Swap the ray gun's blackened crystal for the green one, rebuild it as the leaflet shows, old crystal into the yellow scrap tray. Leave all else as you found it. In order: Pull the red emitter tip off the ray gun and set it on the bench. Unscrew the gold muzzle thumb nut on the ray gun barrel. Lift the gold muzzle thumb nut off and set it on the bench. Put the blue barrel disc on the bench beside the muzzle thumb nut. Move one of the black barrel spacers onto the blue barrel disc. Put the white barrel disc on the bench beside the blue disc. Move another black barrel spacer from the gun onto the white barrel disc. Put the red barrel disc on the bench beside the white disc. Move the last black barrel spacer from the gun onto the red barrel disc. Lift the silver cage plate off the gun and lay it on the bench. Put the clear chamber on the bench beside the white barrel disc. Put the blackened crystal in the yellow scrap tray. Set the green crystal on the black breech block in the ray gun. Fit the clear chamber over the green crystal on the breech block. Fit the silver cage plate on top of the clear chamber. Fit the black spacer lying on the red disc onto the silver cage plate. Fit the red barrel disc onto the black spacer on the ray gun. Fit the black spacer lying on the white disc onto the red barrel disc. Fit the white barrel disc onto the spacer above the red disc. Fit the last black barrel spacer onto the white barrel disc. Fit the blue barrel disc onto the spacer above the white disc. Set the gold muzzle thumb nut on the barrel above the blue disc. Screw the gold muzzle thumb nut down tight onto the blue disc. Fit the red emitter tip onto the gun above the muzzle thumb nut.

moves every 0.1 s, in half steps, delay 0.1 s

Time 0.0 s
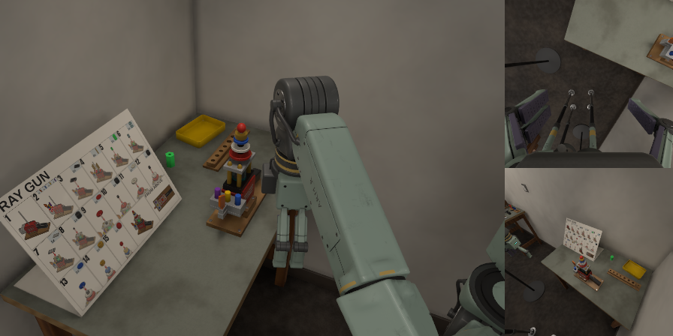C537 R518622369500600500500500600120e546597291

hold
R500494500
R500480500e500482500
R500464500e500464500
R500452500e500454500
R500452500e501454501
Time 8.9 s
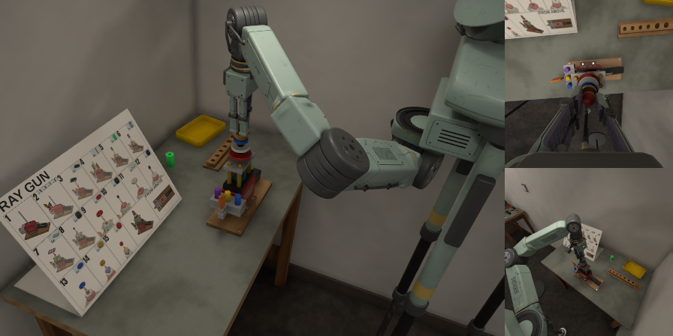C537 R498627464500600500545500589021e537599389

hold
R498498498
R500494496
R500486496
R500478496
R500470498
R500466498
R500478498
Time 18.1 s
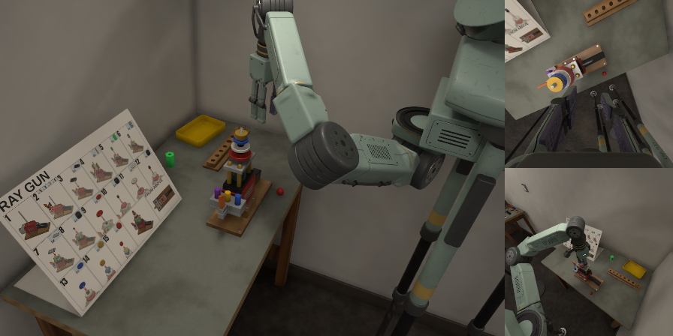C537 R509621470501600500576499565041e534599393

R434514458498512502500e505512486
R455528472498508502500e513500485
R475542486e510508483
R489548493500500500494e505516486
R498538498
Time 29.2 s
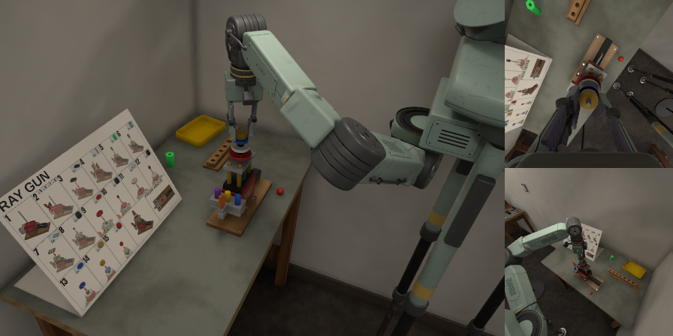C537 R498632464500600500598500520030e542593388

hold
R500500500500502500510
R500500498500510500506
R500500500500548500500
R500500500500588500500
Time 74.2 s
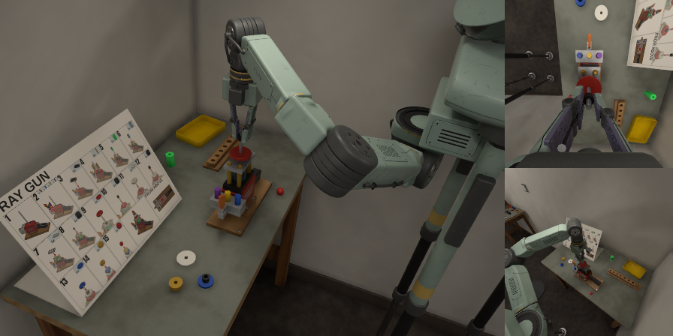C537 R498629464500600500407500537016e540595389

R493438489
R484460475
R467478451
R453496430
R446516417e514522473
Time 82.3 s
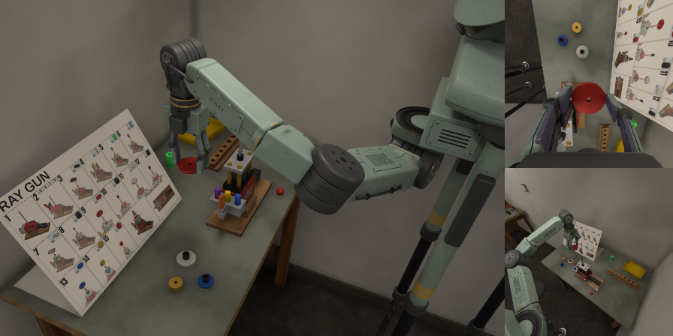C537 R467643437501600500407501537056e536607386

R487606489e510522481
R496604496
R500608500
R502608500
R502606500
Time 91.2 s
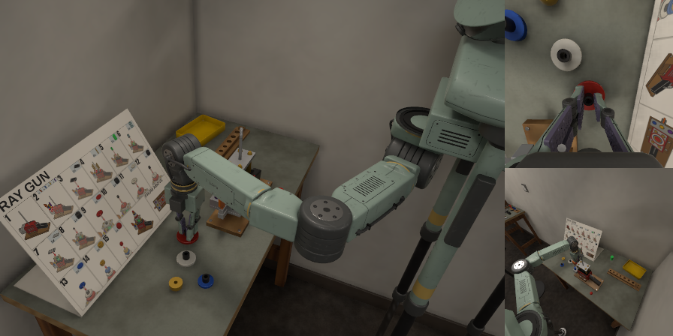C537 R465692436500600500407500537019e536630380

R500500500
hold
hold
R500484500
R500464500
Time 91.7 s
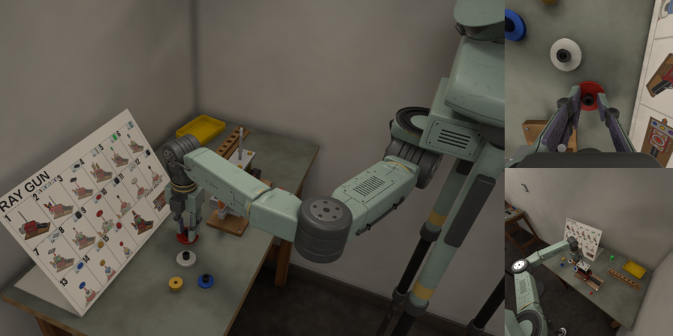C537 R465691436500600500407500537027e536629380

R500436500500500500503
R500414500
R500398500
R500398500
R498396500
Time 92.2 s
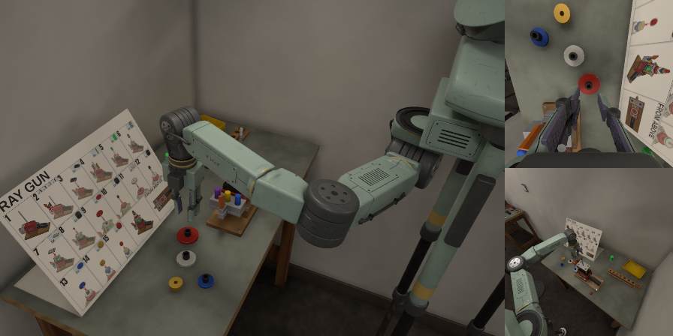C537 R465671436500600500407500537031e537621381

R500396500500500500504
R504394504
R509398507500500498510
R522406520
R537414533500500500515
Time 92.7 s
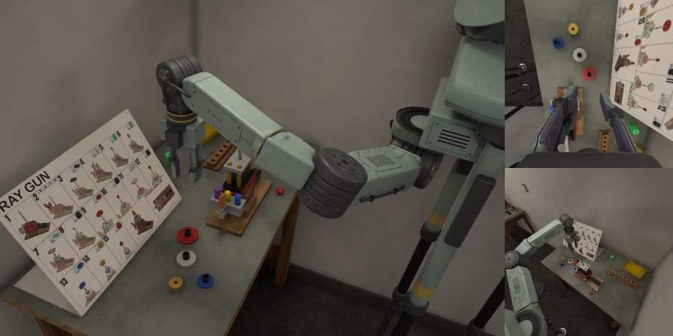C537 R468641438500600500407500537044e537604386

R548418542
R552422545500500500512
R559436551
R568452558500500498508
R574476561
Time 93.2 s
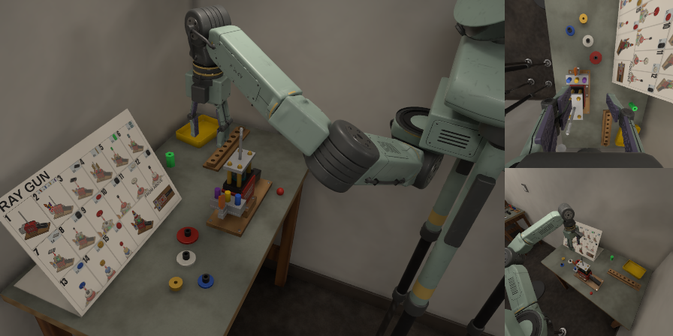C537 R483622451500600500407500537063e541593389

R574494563500500500504
R564510556
R546524542
R526550524
R511576509
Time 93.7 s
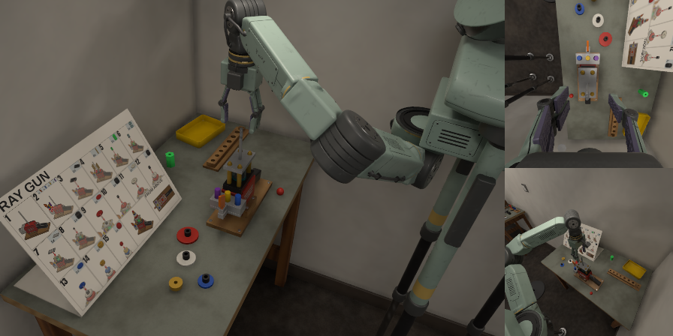C537 R497627463499600500407499537067e541592389

R502594502
R500598500
R500582500
R500560500500500500493
R500538500
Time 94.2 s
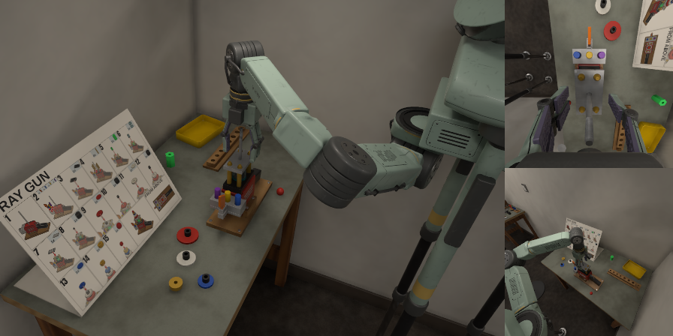C537 R498649464500600500407500537065e539602385

R500518500
R500506498
hold
R500500500
R500500500500500500485
hold
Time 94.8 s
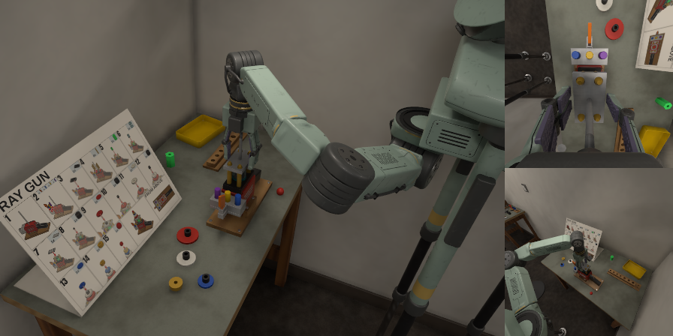C537 R498651463500600500407500537060e539603384

hold
hold
hold
hold
hold
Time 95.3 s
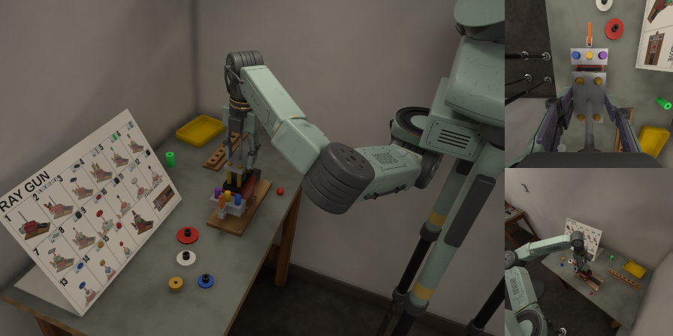C537 R498651463500600500407500537051e539603384

hold
R500488500500500500504
R500472500
R500450500
R500434502
R500426502
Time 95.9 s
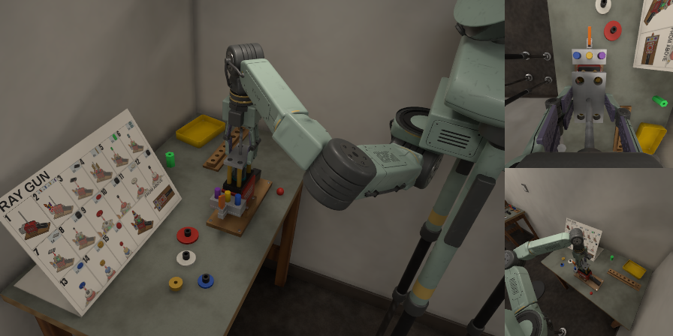C537 R498644463500600500407500537051e540599386

R500424500
R500424500
R500426498
R501442488
R501460472e507498493
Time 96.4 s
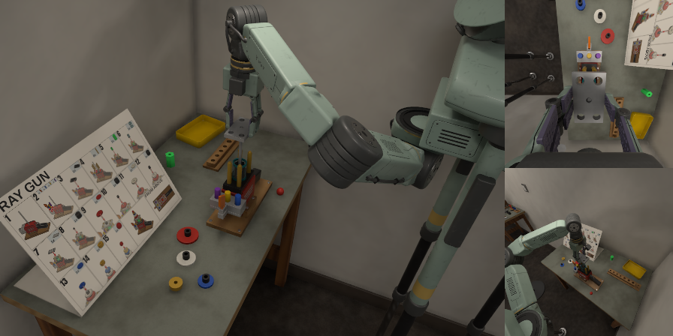C537 R498623463499600500407500537051e542591390

R501480442e519514470
R500496416e534522453
R503512399e545530442
R503526399500500498500e555524443
R504550409e559522446
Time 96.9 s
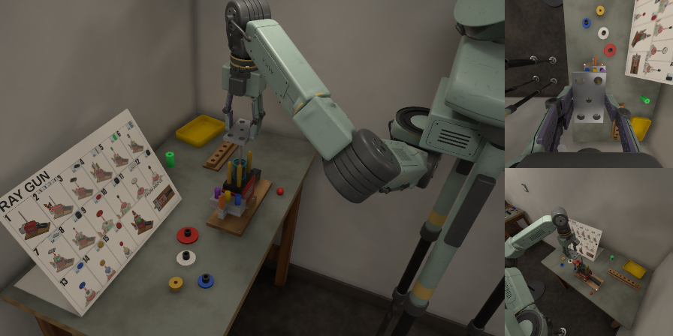C537 R498621443499600500407499537051e552597377

R503570423e562516452
R503584427e558526454
R502584434e544542460
R502590440e539550462
R501594448e544526472
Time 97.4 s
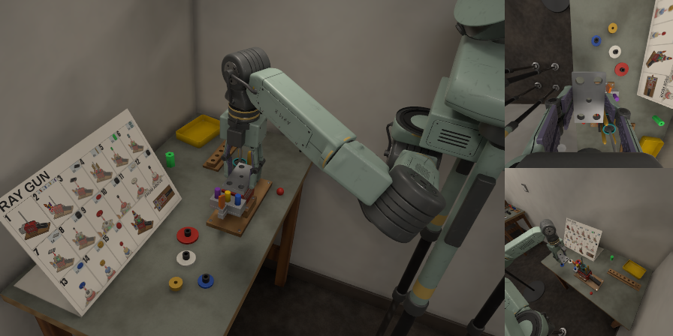C537 R499641423500600500407500537051e565607365

R501596466e534522479
R501600484e516536482
R499606494e505546486
R500608498
R502606500
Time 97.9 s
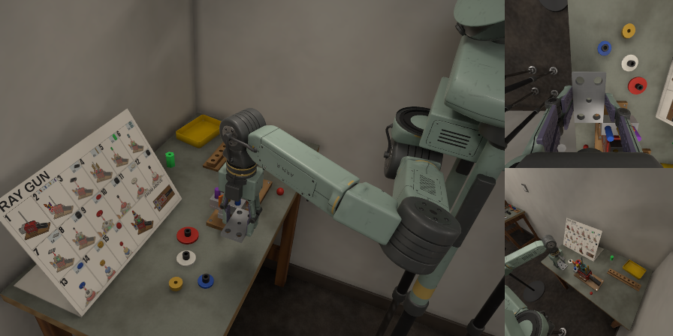C537 R499669417501600500407501537051e569616361

R502604502
R500584500
R500562500
R500540500
R500520500
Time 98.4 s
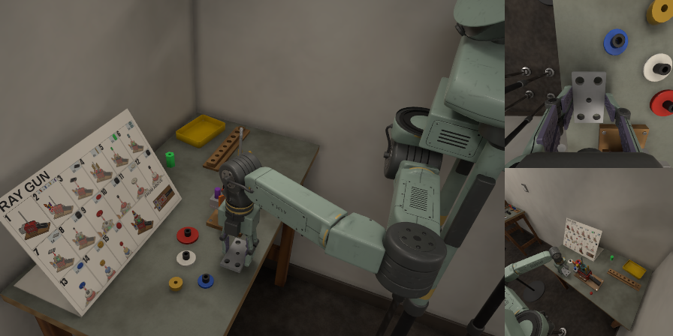C537 R499692417500600500407500537051e568626360

R500510500
R500506500500500500511
R500504500
hold
hold
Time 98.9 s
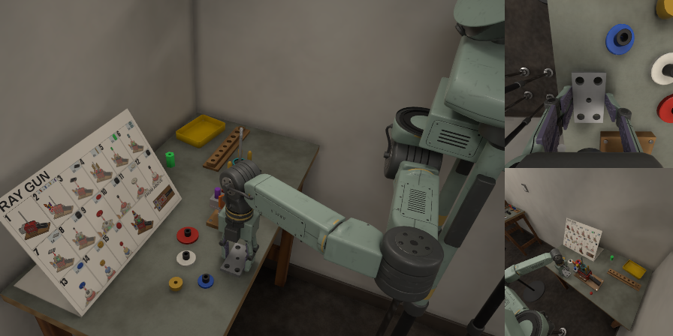C537 R499695417500600500407500537060e568627360

hold
hold
R500482500
R500460500
R500430500
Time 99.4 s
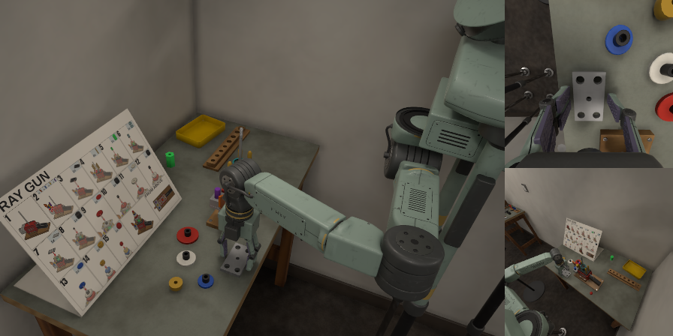C537 R499691417500600500407500537063e569625360

R500408500502498500500
R500394500
R500390500
R500392500
R498392502502500498497
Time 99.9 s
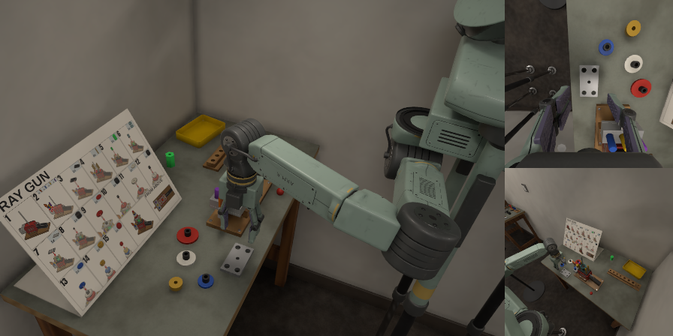C537 R499663417500600501407500537063e570612362

R499392510506498497500
R498392522508494497495
R498400542512490495500
R498408560517488492496
R496414569521486492500
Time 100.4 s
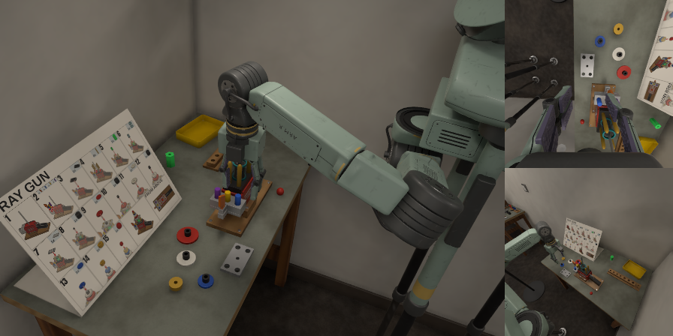C537 R499636425503599510405500531054e566601367

R497416575524486494497
R496432585520488496500e456490526
R495452597516490497500e446500529
R496478603512492497500e447496535
R496496603508494497497
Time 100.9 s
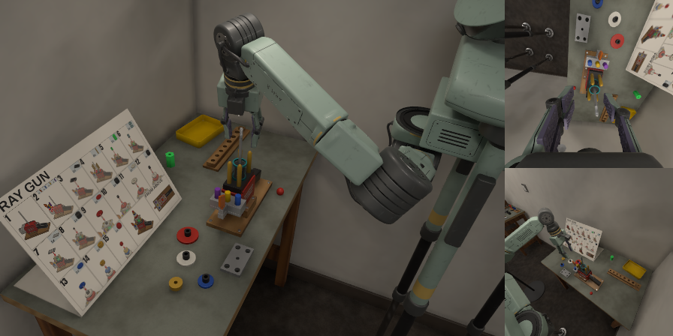C537 R498620446505597525402500521051e557597373

R498514583506496499500
R497534557
R498564526
R499590508
R500606500
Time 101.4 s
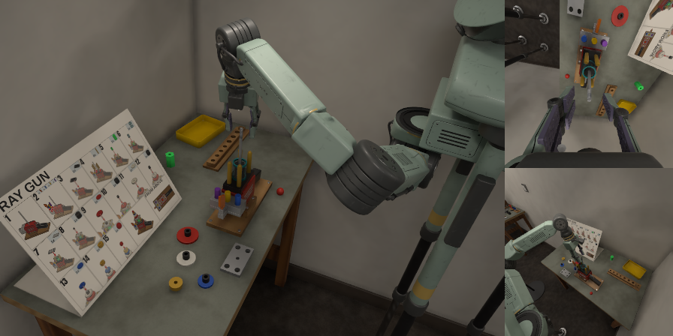C537 R497632462505596528402500519048e548601378

R500608500e502546478
R500592500
R500568498500500500497
R500540498
R500520500
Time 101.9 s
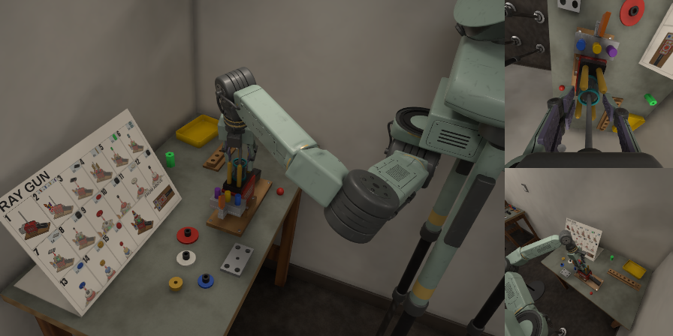C537 R497654462506596529402500519045e548610374

hold
R500502500
R500500500500500500488
hold
hold
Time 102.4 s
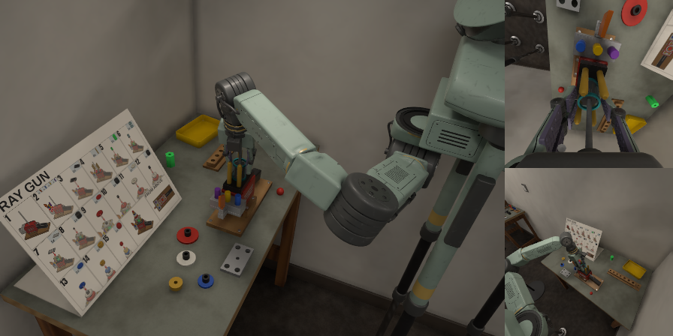C537 R497655462506596528402500519037e548611374

hold
hold
hold
R500484500
R500466500
R500444500
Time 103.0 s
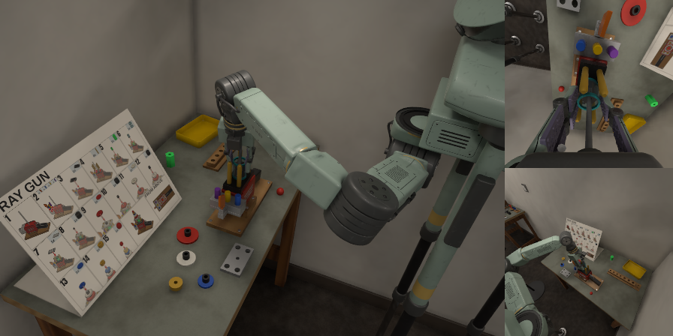C537 R497651462505596528402500519036e548609374

R500426500
R500418500
R500414500
R500414500
R500414500e502458520
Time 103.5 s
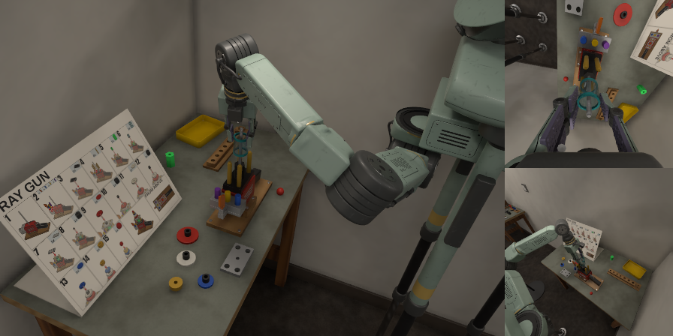C537 R497630462506596528402500519036e548600378

R500418502e496466520
R498422500e482488522
R491438491e482496518
R480458478
R462478457
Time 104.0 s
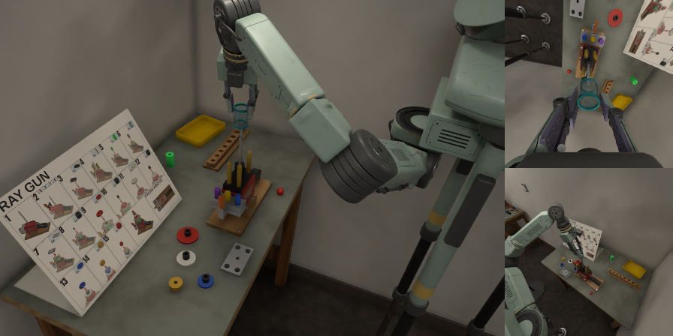C537 R495611460506596529402500519036e546595383

R446496441
R435514430e502506496
R433526426e502508496
R439544431
R444566437
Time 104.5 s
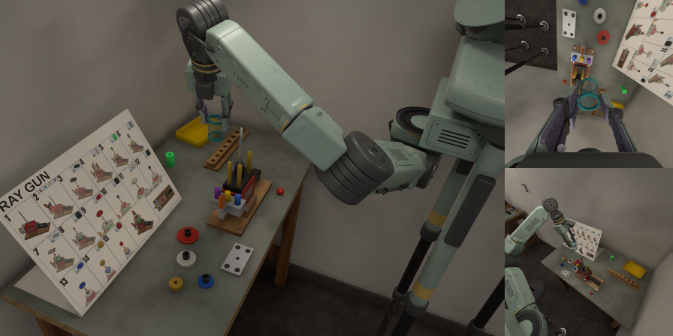C537 R480616442506596529402501519036e544599382

R449578445
R453582446
R455580450
R453584448
R453582450
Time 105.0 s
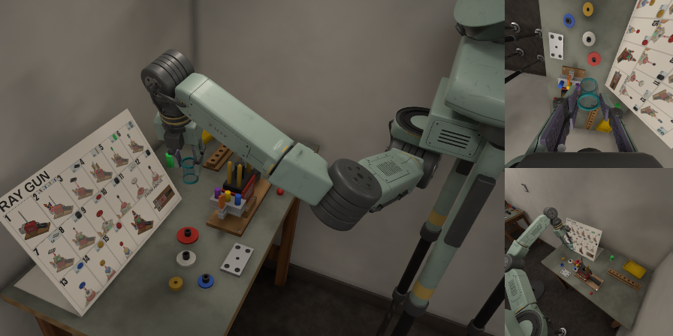C537 R466637427506596529402501519036e541611379

R455580450
R455580450
R455582452
R458584456500500502500
R462588457
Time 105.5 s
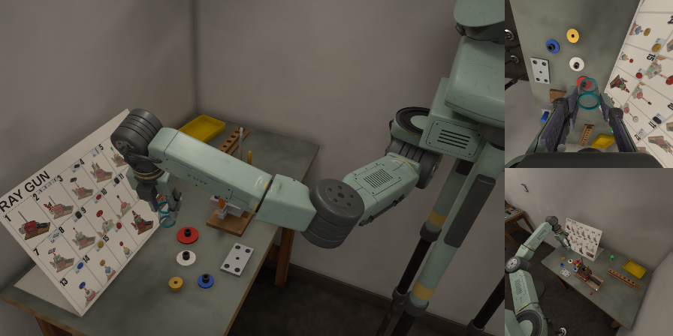C537 R456657415506596529402501519036e538620380

R469592465
R478594476
R487582487
R493564495
R498538498
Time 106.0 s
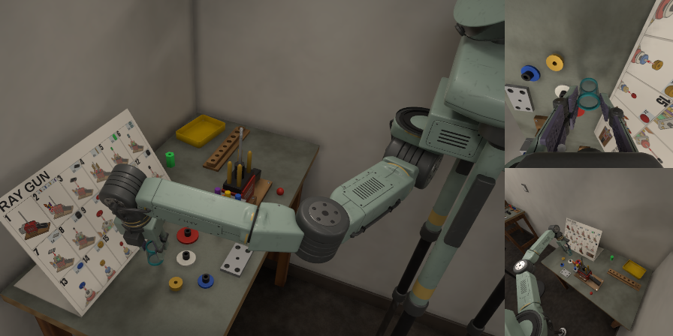C537 R449682408506596529402500519036e535633381

R500520500
R502510500
R500508500500500500510
R500504500500500500508
hold
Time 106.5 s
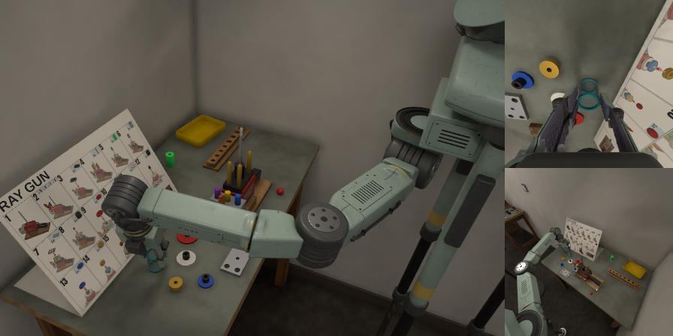C537 R449686408505596529402500519043e535635381

hold
hold
hold
R500484500
R502464502
R507436507
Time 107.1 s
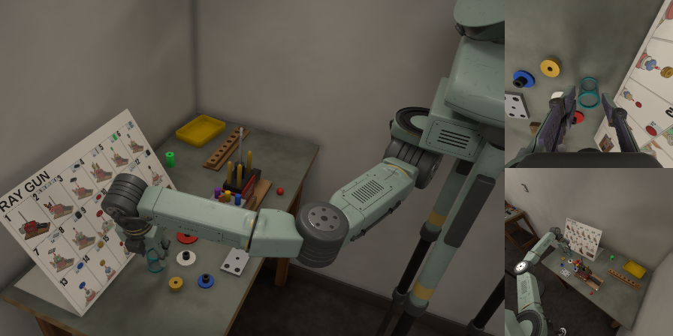C537 R449682408505596529402500519044e535633381

R513416515500498500497
R522404524500498500497
R531408535500498498500
R540416544500498498500
R545422552500496500500
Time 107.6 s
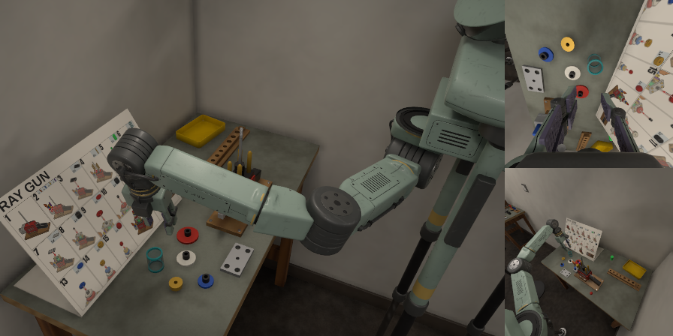C537 R455661415505596528402500517041e538624379

R547424554
R549426554500498498500
R549424556500496498500e518456498
R549426554e516456501
R549426554502498500497e512458503
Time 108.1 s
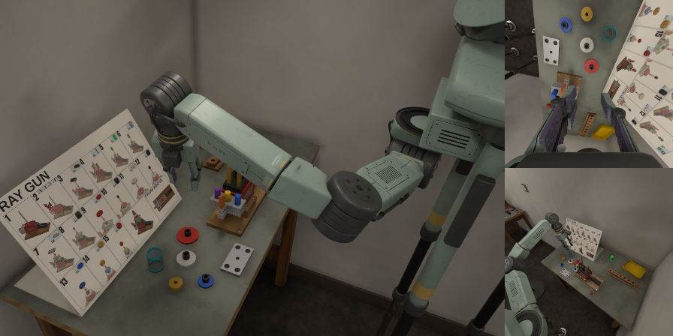C537 R469638431504596528401500514041e544611377

R549428554502498500500
R552432557502496498500
R554440563500496498500
R561456571
R565472574
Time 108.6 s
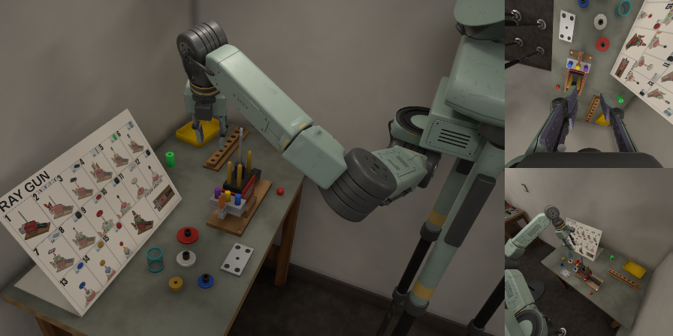C537 R484622447503596528401500511038e547600379

R563488570502498500500
R558502565e510486501
R542526546
R525546526
R509574511
